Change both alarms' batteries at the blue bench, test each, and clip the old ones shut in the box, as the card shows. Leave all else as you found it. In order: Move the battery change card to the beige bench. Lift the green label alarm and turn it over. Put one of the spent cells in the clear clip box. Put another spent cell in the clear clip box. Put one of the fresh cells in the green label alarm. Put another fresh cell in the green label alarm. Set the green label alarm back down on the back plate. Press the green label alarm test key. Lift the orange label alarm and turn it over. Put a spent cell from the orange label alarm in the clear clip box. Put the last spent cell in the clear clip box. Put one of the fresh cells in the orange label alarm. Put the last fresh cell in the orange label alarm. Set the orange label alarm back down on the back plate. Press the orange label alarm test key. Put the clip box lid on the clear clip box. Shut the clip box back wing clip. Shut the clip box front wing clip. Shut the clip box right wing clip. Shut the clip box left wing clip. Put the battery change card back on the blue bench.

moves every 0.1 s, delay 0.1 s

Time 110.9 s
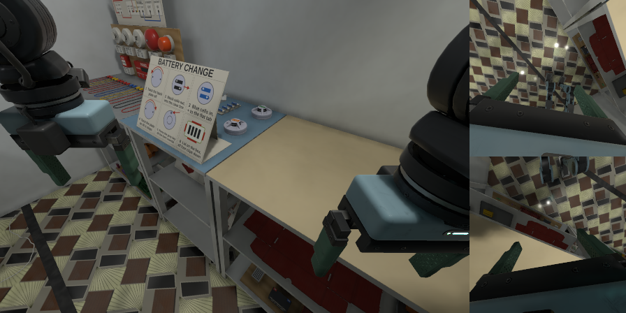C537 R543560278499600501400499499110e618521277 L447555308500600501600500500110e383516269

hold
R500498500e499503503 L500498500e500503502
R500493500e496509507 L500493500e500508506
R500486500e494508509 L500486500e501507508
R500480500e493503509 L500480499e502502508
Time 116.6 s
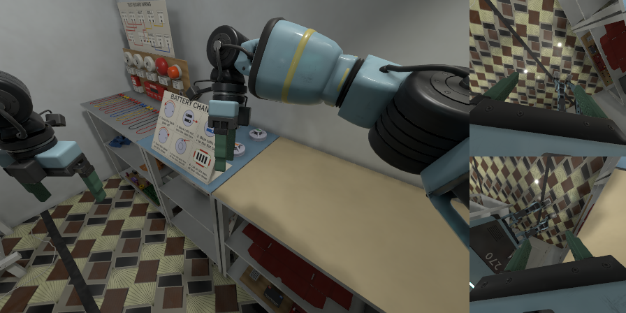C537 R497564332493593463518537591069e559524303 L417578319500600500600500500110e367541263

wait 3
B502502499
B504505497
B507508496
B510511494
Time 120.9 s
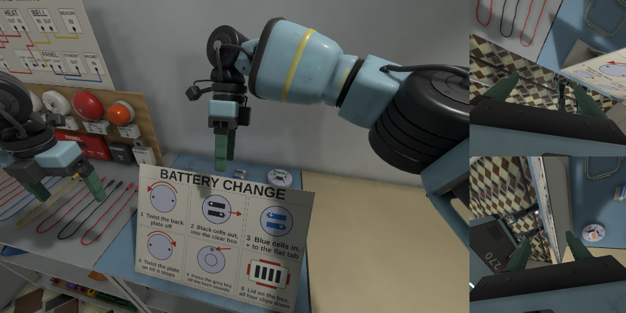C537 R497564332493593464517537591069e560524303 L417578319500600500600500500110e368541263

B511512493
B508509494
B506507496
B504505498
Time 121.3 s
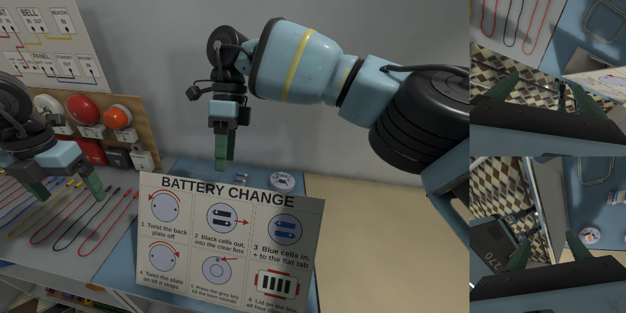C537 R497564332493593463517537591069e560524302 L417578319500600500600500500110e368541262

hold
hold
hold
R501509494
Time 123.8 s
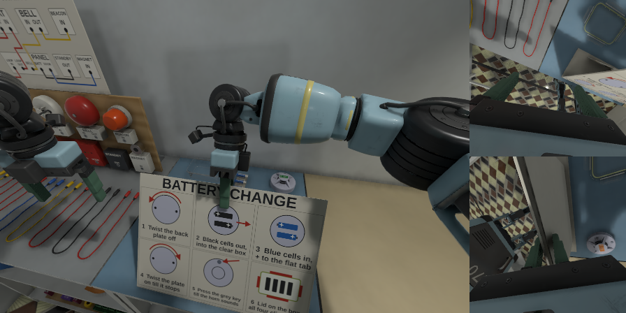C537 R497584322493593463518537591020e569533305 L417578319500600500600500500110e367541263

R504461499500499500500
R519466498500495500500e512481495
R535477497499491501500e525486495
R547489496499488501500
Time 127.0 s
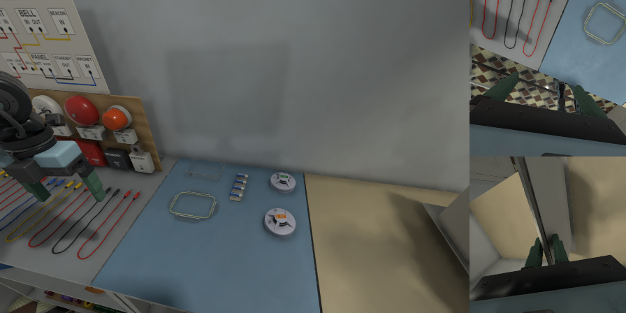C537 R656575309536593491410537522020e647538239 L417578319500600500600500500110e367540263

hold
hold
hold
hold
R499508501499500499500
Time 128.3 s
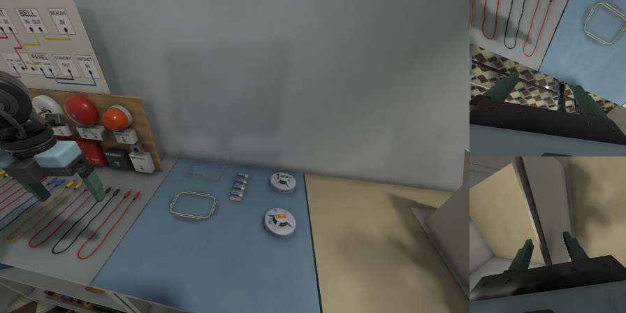C537 R656586310537593493409538518067e648540238 L417578319500600500600500500110e367540262

hold
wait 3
R496491501
R492480502
R488469503
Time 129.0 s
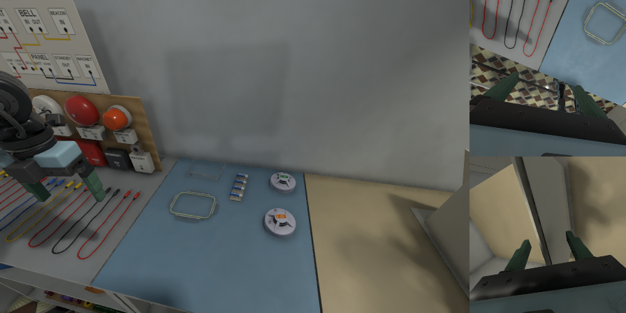C537 R656584310537593493409538518070e648540238 L417578319500600500600500500110e367540262

R484464504500501500503
R479468505501506500500
R474476505502512501500
R473486506503516501500
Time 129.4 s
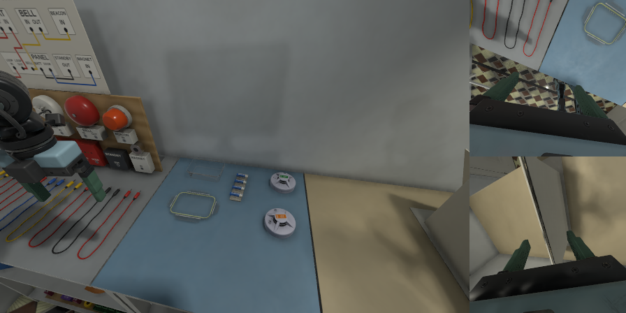C537 R649571312537593492410538522073e646535243 L417578319500600500600500500110e367540263

R474495506503517501505
R475500505504517502500
R475501505504518502500
R475501506504518501500
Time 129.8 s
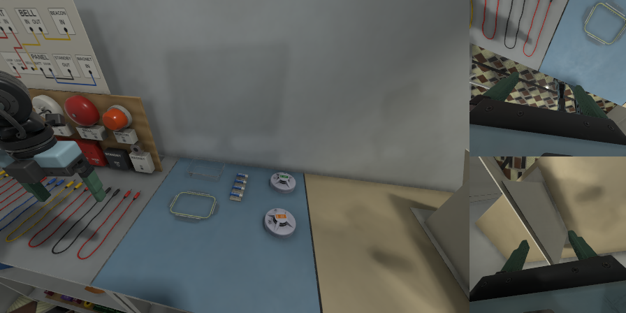C537 R637567314532594488418534545078e644531249 L417578319500600500600500500110e367540262

R475501506504518501505
R475501506504518502500e494492510
R475501506504518502503e493491511
R475501505504517502500e494494510
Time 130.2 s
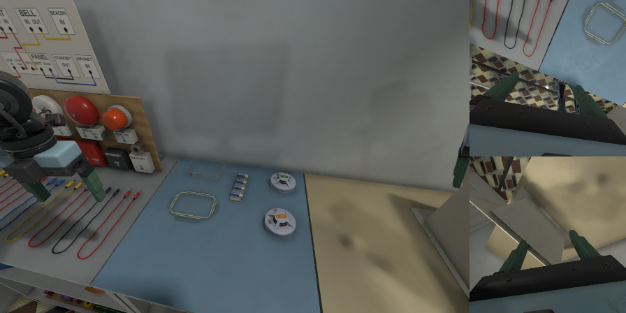C537 R626567316527595486433529568083e641528254 L417578319500600500600500500110e367540262

R475501505504517502503e494495510
R475500506504518501500
R475501506504518501500
R475501507504517502500
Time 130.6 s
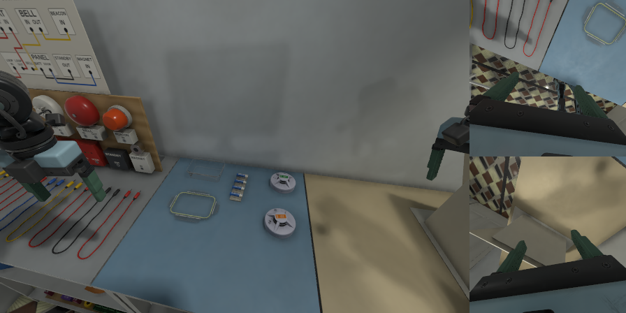C537 R615568319521597485453523585089e638525259 L417578319500600500600500500110e367540263

R475500506504518502505
R475500506504518501500
R475501506504517501503
R475501507504517502500
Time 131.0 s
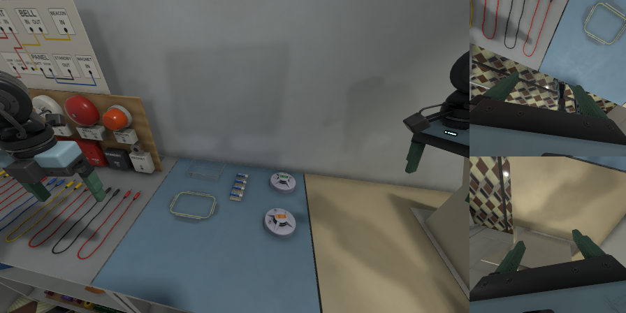C537 R604568321515598486478517596094e635523264 L417578319500600500600500500110e367540263

R475501507504518502503e493493507
R475501507504518501500
R475500506504518501503
R475501506505517502500
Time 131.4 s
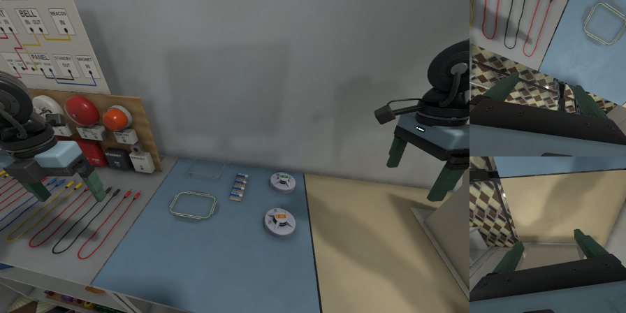C537 R592568325509599489504511599100e631521268 L417578319500600500600500500110e367540263

R475500507505517502500
R476500507504518501500
R476501507504518501505
R475501507504518502500e490493508
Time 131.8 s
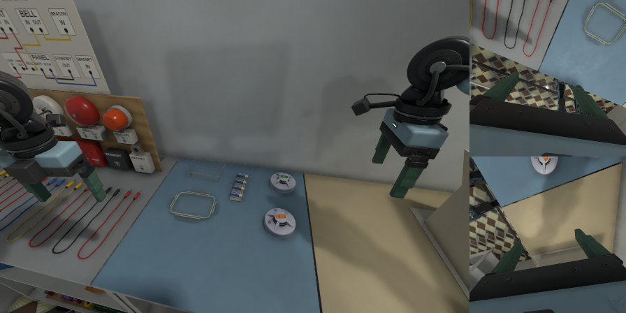C537 R581569327504600494530505595103e628519272 L417578319500600500600500500110e367540263

R476500507504517502500
R480500505503514501500
R485500504503510501500
R492500502502505501500
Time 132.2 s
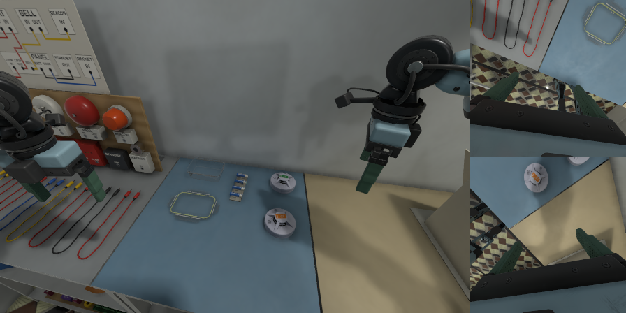C537 R571569330501600498553501585108e624516275 L417578319500600500600500500110e367540263

R498500501
R501500500500500500500
hold
hold
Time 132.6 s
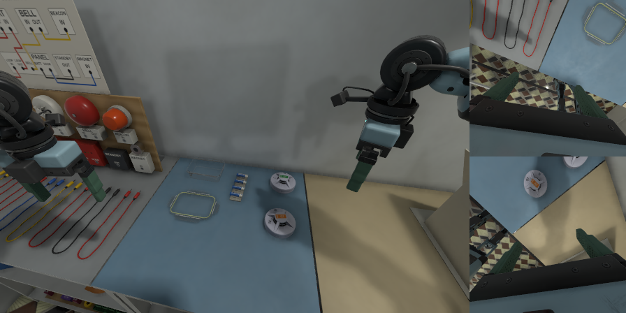C537 R569569331500600500557500582108e623516276 L417578319500600500600500500110e367540263

hold
R500504500e501508503 L500504500e500509502
R499513500499500500500e504528509 L500512500499500500500e501525506
R499522501498500500500e507546514 L500521500498500500500e501538509
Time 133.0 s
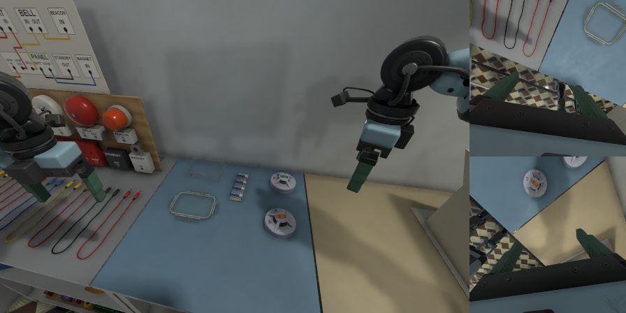C537 R569569330500600500557500582108e623516276 L417578319500600500600500500110e367541262

R500526502e507553513 L501526501e501542508
R501522500e505545510 L500522500e500536507
R500517499e503539508 L500517500e500532506
R499518499e502541509 L500518499e501534507
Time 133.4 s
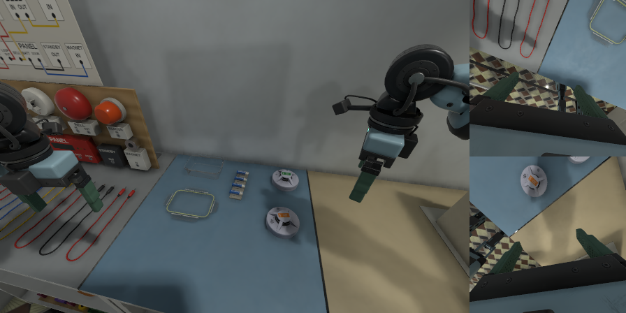C537 R569570325501600498557501582108e626528276 L417579314500600498600500500110e367548260

R500519500e501542509 L500519500e502536507
R500517500501500500500e500541508 L500517500501500500500e502533506
R500512500e498538509 L500512500e501525505
R500505499e497529508 Le500513503
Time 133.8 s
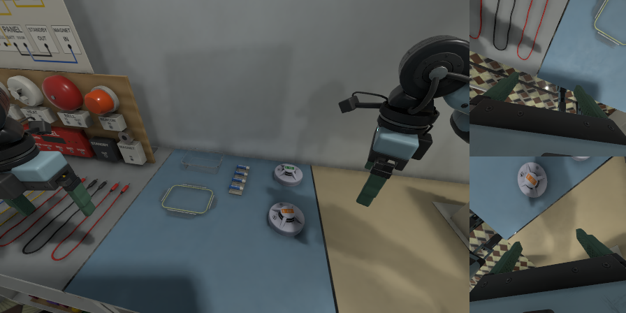C537 R569567321500600499557500582108e626535275 L417576309500600499600500500110e368552259

Re497514505
R499499500
L501502500500500500500
R500501500
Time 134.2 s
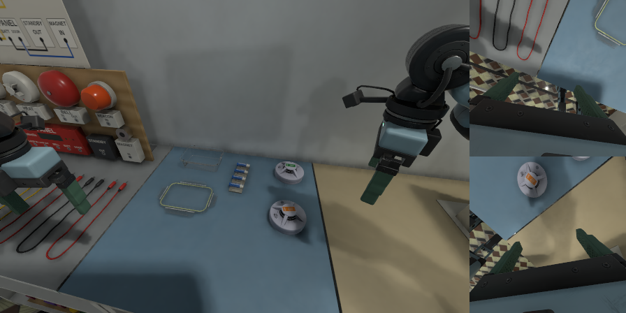C537 R569565320500600499557500582108e625540277 L417574308500600500600500500110e368553259

L500501500
B501504502
B502512507
L498501500 B503520513
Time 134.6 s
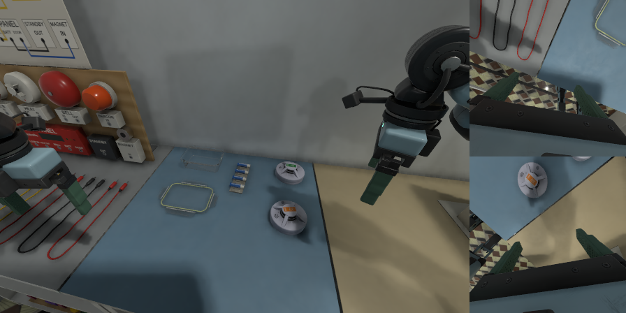C537 R569565320500600499557500582108e625540276 L417574308500600500600500500110e368553259

B503524516
B503525516
B503521513
B502513508
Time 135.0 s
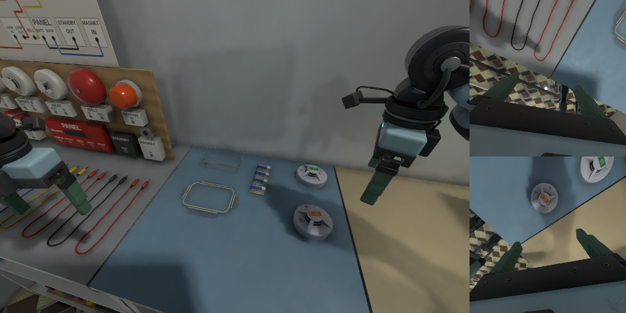C537 R569565320501600499557500582108e627540276 L417574308500600500600500500110e370553259

hold
hold
hold
hold
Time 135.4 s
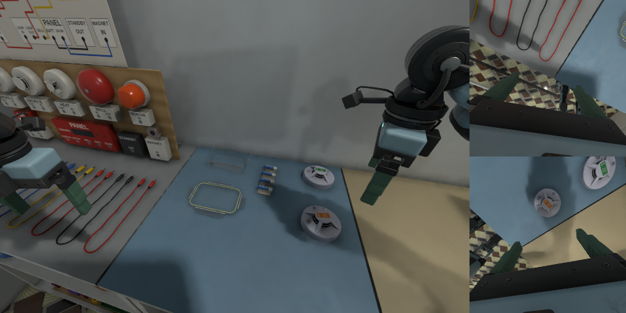C537 R569565320500600499557500582108e625540277 L417574308500600500600500500110e368553259

hold
hold
hold
R501502503500504500500e500494499
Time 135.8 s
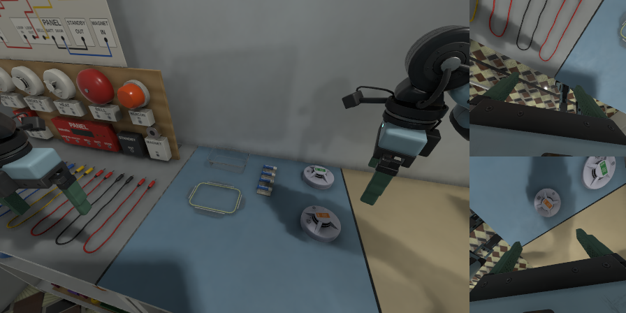C537 R569565320500600499557500582108e625540276 L417574308500600500600500500110e368553259

R501503506500509500500e501490498
R501505509500514500500e501488498
R501507511500517500500e500487499
R502505513501519500500e498486499 Le500497500
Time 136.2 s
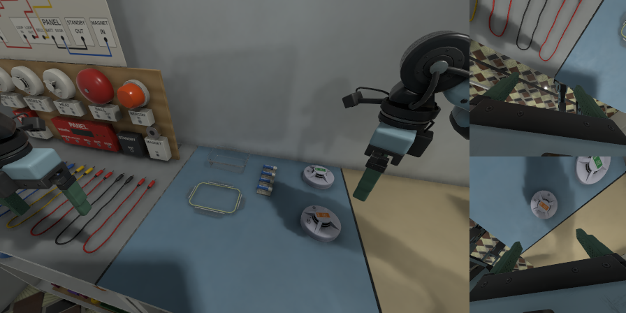C537 R570567323500600499569501572108e626536276 L417574308500600500600500500110e368553259

R502507512500519500500e497494502
R502507512500519500500e496500504
R502506513501518499500
R502507512501518499500
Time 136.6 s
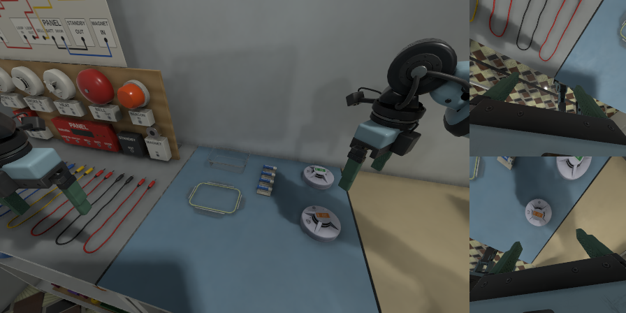C537 R571570328500600499587500549108e624533277 L417574308500600500600500500110e368552259

R501507512500519500500
R501507512500519500500
R502507512500518500500
R502506512500518500500
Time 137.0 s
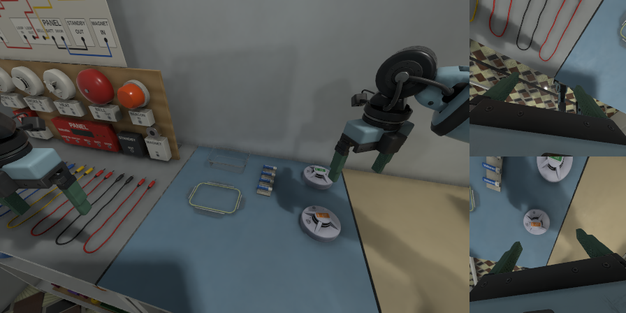C537 R571573334500600499597500522108e622534279 L417574308500600500600500500110e368552259

R502506513501519499500
R502507513501519499500
R502507512500518500500
R502507512500518500500
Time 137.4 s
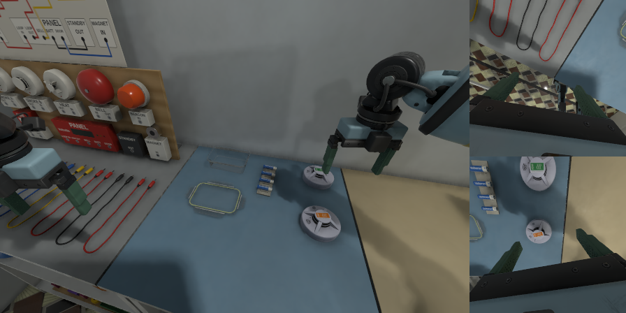C537 R572575339500600499600500494108e620535281 L417574308500600500600500500110e368552259

R501507512501518500500
R501506512501519500500
R502506512500519500500
R502507512500518499500e494498504
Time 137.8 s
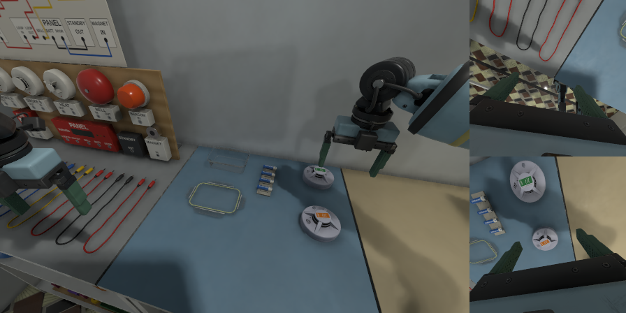C537 R573578345499600500594500466108e618536283 L417574308500600500600500500110e368552259

R502507512500518499500
R501506513500519500500
R501506513501519500500
R502506512501518500500
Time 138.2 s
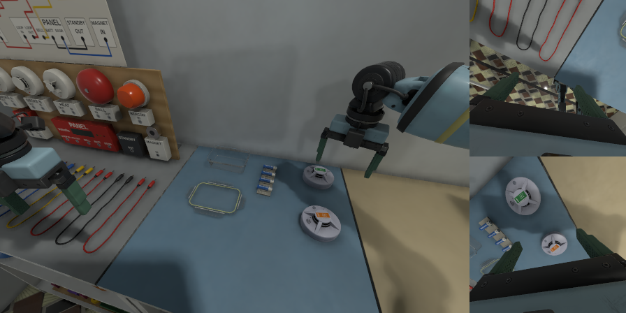C537 R573581350500600499580500440108e614536286 L417574308500600500600500500110e368552259

R502506512500518500500
R502507512500518499500
R502507512500518499500
R501507513501519500500
